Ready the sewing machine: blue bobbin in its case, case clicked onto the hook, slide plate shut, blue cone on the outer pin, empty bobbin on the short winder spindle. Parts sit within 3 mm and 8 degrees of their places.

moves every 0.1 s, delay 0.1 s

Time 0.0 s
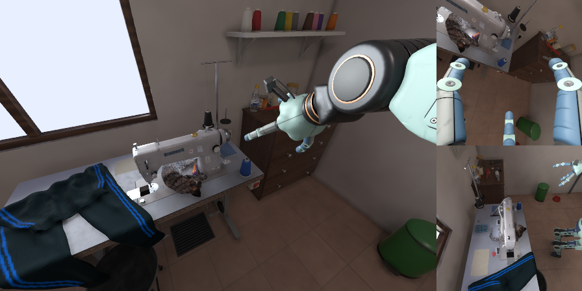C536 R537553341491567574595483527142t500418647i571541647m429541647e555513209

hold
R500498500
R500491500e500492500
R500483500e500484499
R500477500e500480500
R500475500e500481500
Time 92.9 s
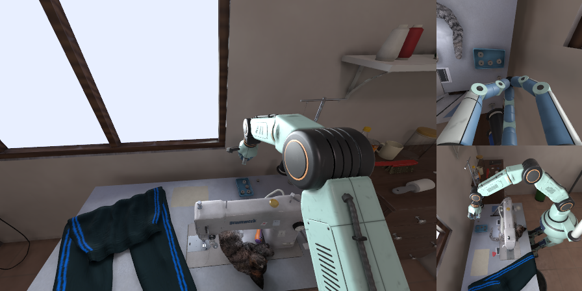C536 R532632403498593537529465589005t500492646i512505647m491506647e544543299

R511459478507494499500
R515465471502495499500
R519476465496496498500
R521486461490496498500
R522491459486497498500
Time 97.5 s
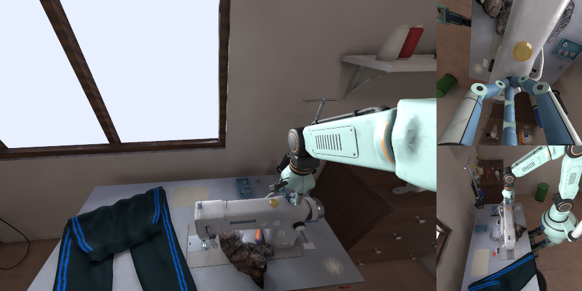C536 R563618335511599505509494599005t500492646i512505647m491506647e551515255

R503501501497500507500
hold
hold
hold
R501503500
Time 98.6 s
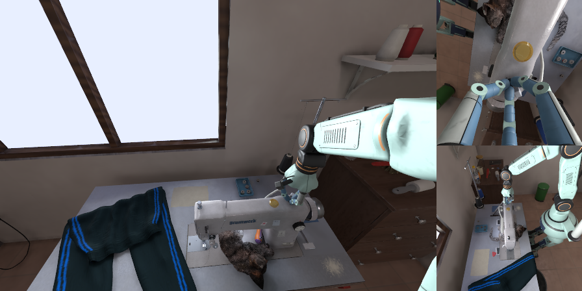C536 R563620335500600500509500600005t500492646i512505647m491506647e552516259

R500500500t500510492i480491486m518490486
Rt500493499i499502497m498501497
Rt500487501i506506500m491505500
R500498500t500486502i508507501m490506501
R500496500t500491502
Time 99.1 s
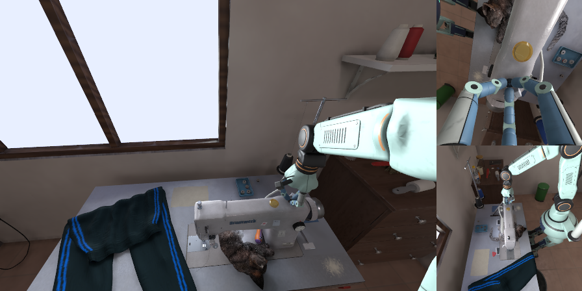C536 R563621335500600500509500600015t500484646i513508645m487507645e552516259

Ri503502501m496502501
Rt500501500m499501500
Rt500501500
hold
R500499500t500494500i505503500m495503500
R500493499t500482500i515509500m485509500
R499484499t500471500i525514500m475514500
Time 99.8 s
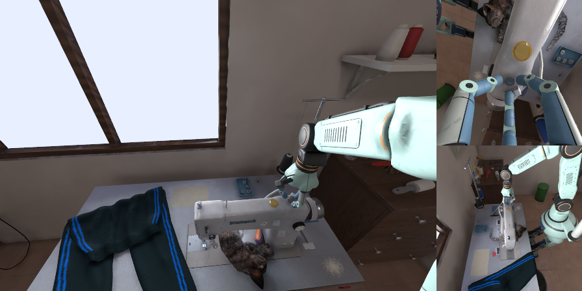C536 R563619335500600500509500600032t500476647i520512647m479512647e552516259

R499473497502500500500t500465500i531518500m469518500
R499463495506500500500t500462499i534519499m466519499
R503461490513501498500t500469500i531518499m470517500
R507464485519501497500t500480500m480512499
R509468482522501497500m490506499
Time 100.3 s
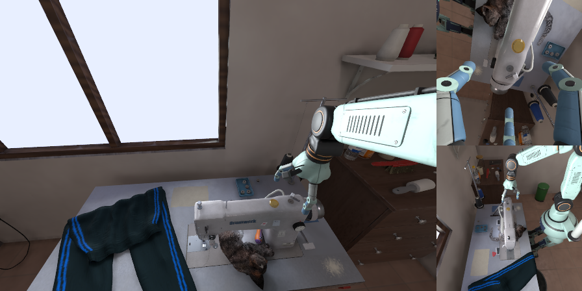C536 R564602332502599514510486598135t500424647i565538647m435538647e550512245

R509472483523502497500t500495499
R507479487518502497500
R506486491513501498500t500499499
R504492495508500499500
R503494497505500499500
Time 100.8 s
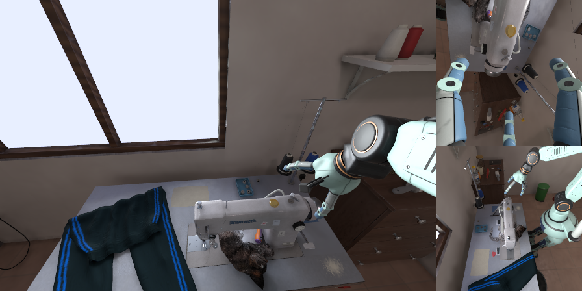C536 R568589326507588547510453588142t500418647i571541647m429541647e544512216

R501497498
hold
hold
hold
hold
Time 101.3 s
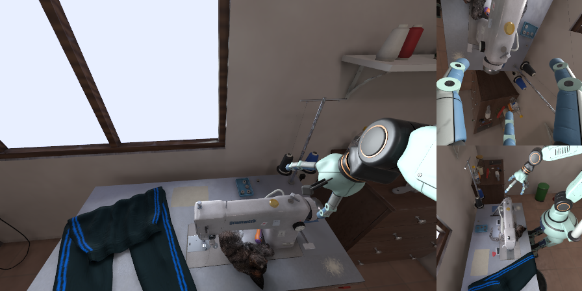C536 R568588325507587549510450586142t500418646i571541647m429541647e542513212

hold
hold
hold
hold
hold
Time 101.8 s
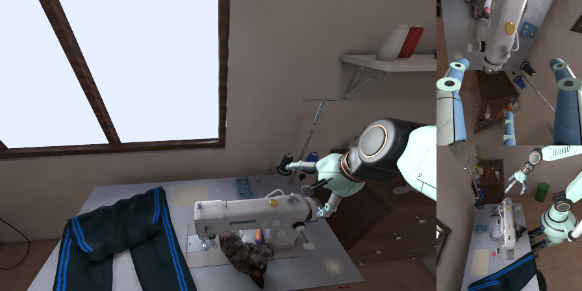C536 R568588325507587549510450586142t500418646i571541647m429541647e542513212

hold
hold
hold
hold
hold
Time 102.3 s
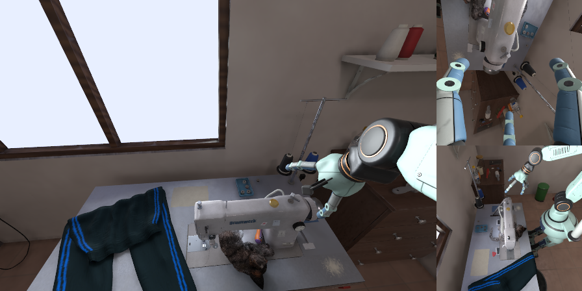C536 R568588325507587549510450586142t500418646i571541647m429541647e542513212

done
